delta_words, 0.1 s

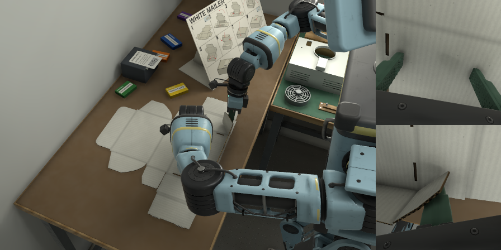R 162 985 853, -10 96 -24, 11 25 96, 0. L 17 1000 704, 0 100 0, 38 0 92, 100. Base. Camera 1015, 1 76 65, 100 -1 0

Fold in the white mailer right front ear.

R left 29 up 7 near 12 tipnear 1 cw 9 tipright 2 open 1 L left 1 down 12 near 2 tipnear 1 cw 1 B500500500
